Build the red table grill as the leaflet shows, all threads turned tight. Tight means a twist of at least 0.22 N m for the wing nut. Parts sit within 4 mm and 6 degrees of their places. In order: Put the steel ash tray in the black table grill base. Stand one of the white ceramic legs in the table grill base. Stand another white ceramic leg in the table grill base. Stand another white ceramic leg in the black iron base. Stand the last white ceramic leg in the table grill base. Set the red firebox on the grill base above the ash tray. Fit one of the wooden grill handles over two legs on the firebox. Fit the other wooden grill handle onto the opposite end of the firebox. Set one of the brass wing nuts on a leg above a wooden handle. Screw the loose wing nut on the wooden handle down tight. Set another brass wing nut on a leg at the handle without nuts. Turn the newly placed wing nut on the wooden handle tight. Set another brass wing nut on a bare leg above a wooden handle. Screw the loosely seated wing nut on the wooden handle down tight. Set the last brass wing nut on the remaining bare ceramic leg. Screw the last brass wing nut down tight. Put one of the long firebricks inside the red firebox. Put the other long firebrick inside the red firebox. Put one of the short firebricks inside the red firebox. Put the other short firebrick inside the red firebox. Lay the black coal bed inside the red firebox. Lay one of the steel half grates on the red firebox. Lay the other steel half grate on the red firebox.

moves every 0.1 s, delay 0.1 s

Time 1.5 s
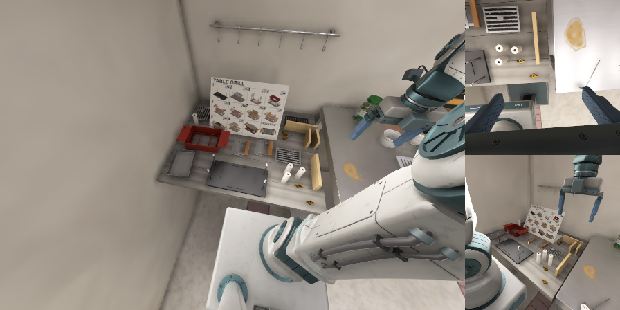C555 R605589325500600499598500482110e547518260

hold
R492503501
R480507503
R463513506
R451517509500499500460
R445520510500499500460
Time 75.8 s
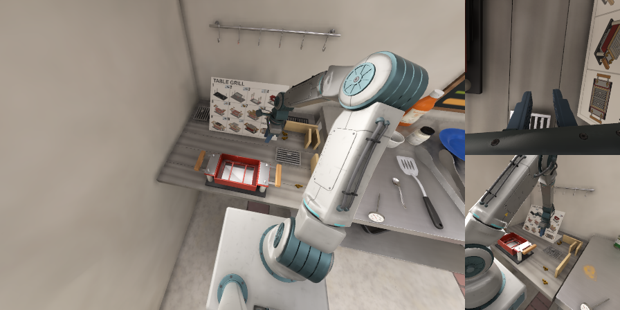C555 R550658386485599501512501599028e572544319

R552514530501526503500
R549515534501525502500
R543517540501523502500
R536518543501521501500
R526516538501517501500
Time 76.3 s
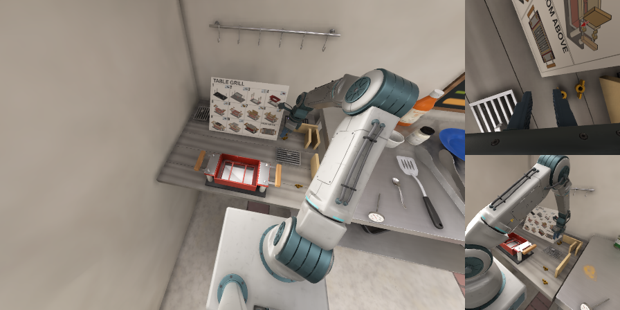C555 R575665403483598510552501585028e580558328

R515511529501512500500
R506505516501506500500
R502501506501502500500
R500500501
hold
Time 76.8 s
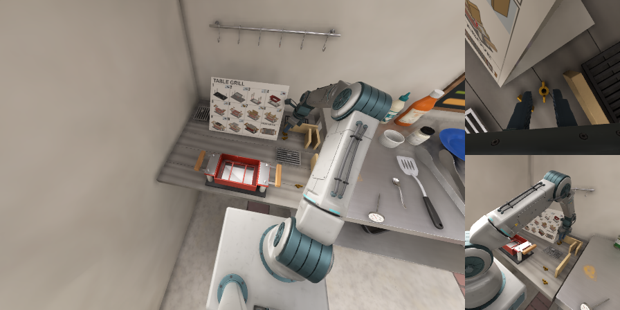C555 R580669413484598513564500577028e581564332

R499500500
hold
R499501500
R500512501500502500500
R500523502500503500500
R500527502500503500500
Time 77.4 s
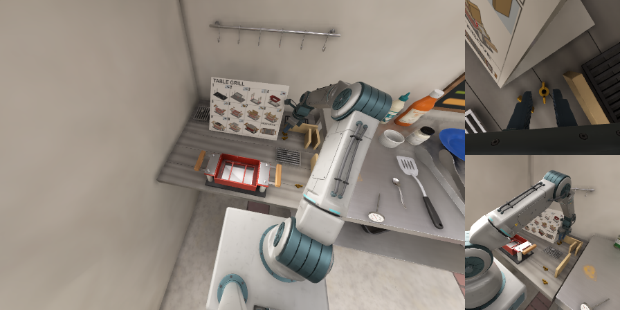C555 R580672414484598513565500576028e581566334

R500521501
R501512500
hold
hold
R500500499500500500472
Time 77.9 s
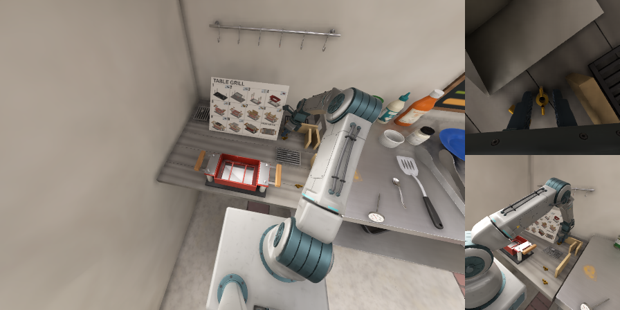C555 R580679414484598514567500575028e581570335

hold
hold
hold
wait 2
R500487500
R499474499500499500500
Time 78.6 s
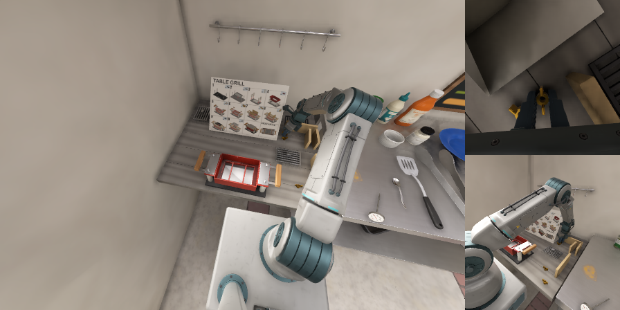C555 R580678414484598514567500575016e581569335

R496457496500498500500
R491451492500497500500
R483449486500497500500
R474455479500497500500
R467465472499497500500
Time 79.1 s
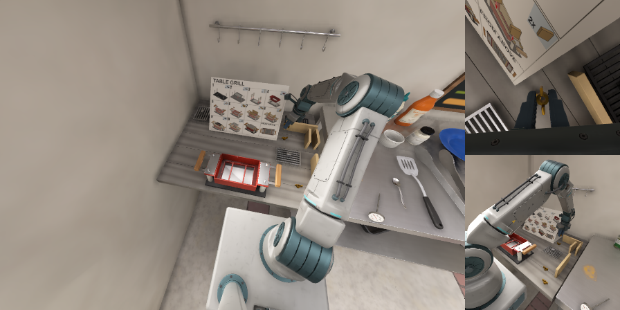C555 R574656409484598514564499577016e577553325

R461475467499497500500
R458486463499497500500
R456492462500497500500
R455497463500496501500
R453498466500496501500
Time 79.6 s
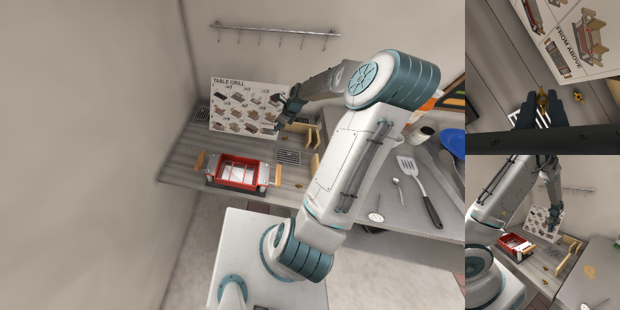C555 R553648391483598513559499581016e567538313

R452499468499496500500
R450499470499497500500
R448499471500496500500
R448499473500496500500
R447499475500496500500
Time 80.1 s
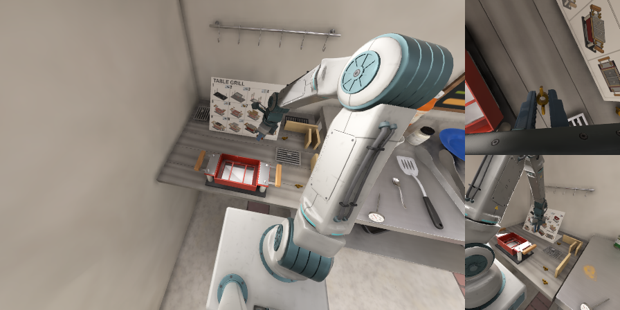C555 R529648376483598512554499584016e556531306

R447499476499497500500
R446499477499497501500
R446499478500497501500
R446499480500497500500
R446499480500497500500
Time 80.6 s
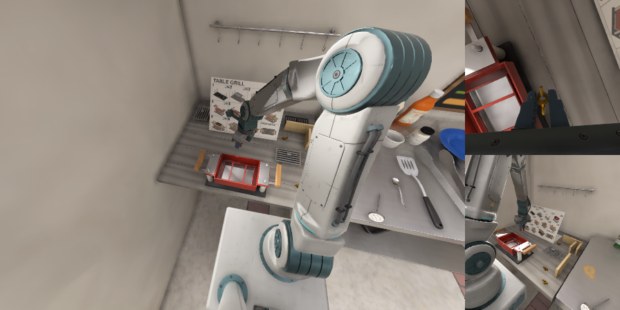C555 R502648364482598510549500587016e544529303

R445499481500497500500
R448499482500497500500
R458499486
R470500491500498501500
R485500495
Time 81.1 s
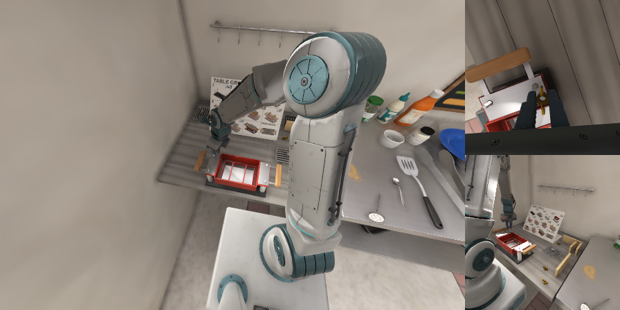C555 R479647356482598510546500589016e533529303

hold
hold
hold
hold
R500501500
R500503500
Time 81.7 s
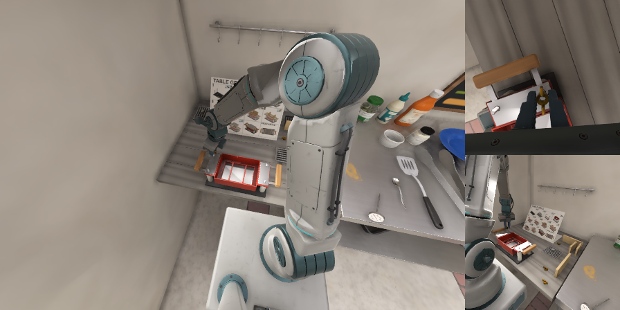C555 R478647356481598510545500589016e532530303

R500505501
R500506501
R500506500
R500506500
R500506500
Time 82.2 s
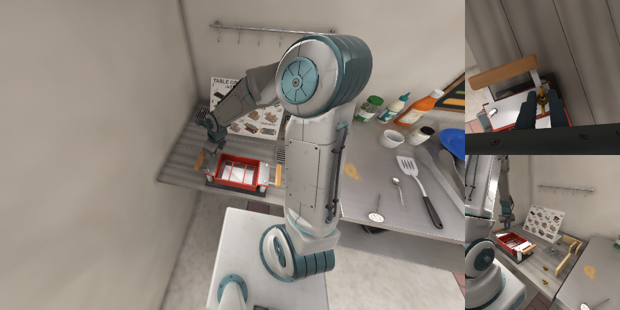C555 R478650356481598510545500589016e532531305

R500506500
R500506500
R500506500
R500505500
hold
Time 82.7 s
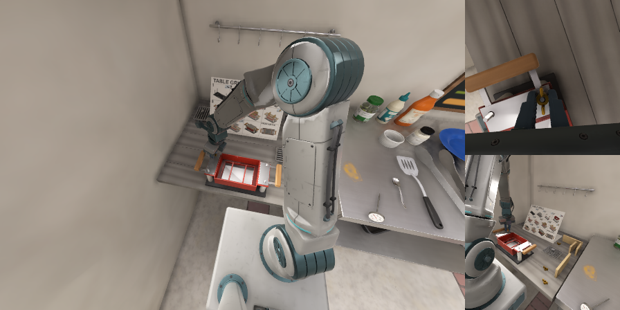C555 R478653356481598510545500589016e531532307

hold
R500500500500500500520
hold
R500500500
hold
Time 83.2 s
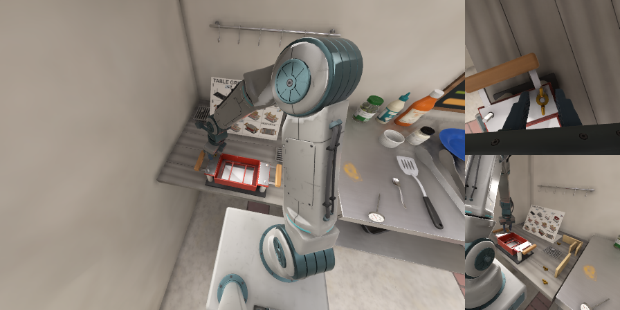C555 R478653356481598510545500589036e531532307

R499501502
R496501507
R493502511
R492501514
R495500515
R501500518
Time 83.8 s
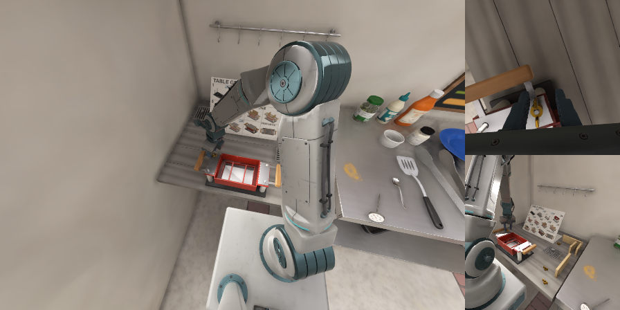C555 R475654361481598509545500589036e529534310

R508500517
R514500513
R519500505
R522499495
R522500489
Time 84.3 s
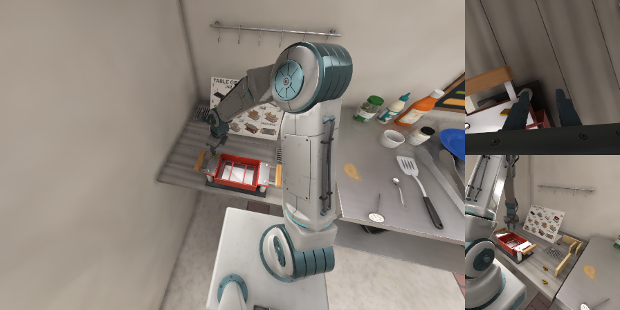C555 R481654365481598510545500589036e533535312

R518500486
R509500484
R499500482
R492500482
R486500487
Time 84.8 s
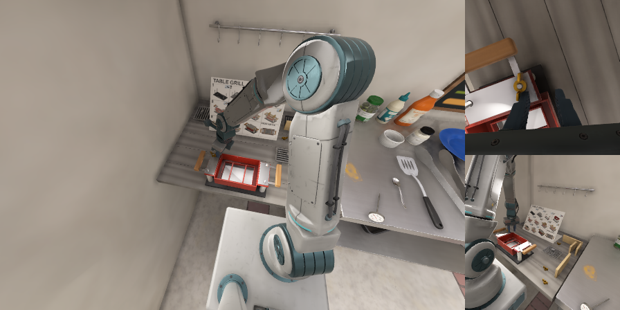C555 R484654358481598510545500589035e534532307

R482500494
R478500504
R478499511
R481499515
R491500517
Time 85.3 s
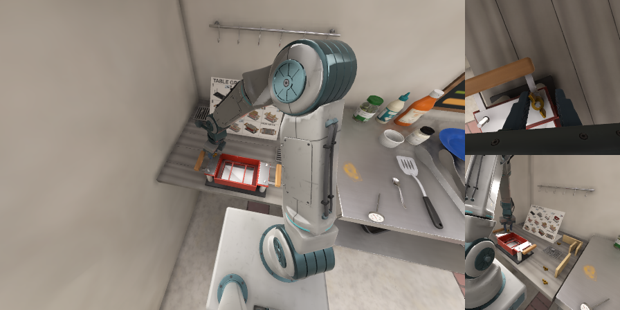C555 R475654360481598510545500589036e529534309

R502500518
R509500518
R514500513
R518500505
R522500495
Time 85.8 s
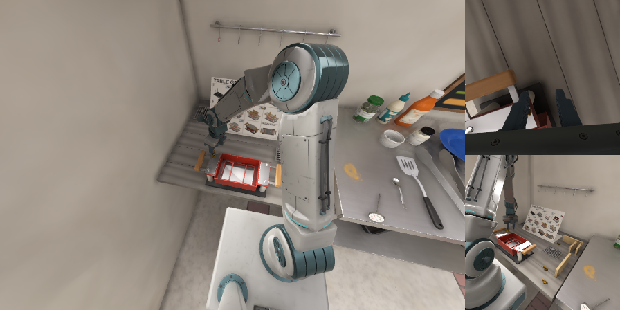C555 R479654366481598509545500589036e532535313

R522500489
R519500485
R509499484
R499500481
R491500482
